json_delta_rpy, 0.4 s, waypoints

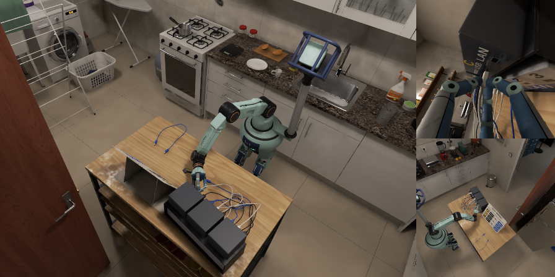R 722 56 145, 73 68 2, -10 14 -98, 3, tips 0 -14 146, 7 4 146, -2 6 142. Base. Camera 1480 641 1574, -56 -41 -72, -64 77 6

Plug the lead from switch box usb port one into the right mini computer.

{"arm": {"position": {"x": 7.4, "y": -0.6, "z": -0.7}, "rotation": {"roll": 0.0, "pitch": 0.1, "yaw": -0.1}, "grip": 0.12, "thumb": {"thumb_x": -1.0, "thumb_y": 23.7, "thumb_z": -14.7}, "index": {"index_x": -24.9, "index_y": -15.9, "index_z": -20.9}, "middle": {"middle_x": 17.7, "middle_y": -15.0, "middle_z": -16.7}}, "base": {"forward": 0.3, "left": 0.0, "turn_left": 0.0}}
